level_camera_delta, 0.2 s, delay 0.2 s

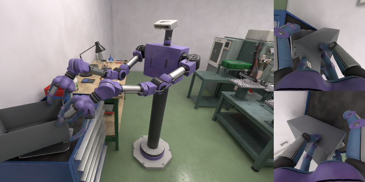R -485 447 665, -47 73 -50, 88 39 -26, 100, tips 0 -7 178, 108 0 179, 3 112 177, -14 4 178. L -339 442 492, -75 51 -41, 4 -59 -81, 85, tips 0 8 178, 92 0 179, 2 -96 178, -9 -6 177. Camera 610, 2 46 89, 100 -5 0

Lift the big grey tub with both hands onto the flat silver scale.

R492498454498488501485t500515491i500500500m498494502r503494499 L502500477499488502485t500482488i500500500m499504501r504508499
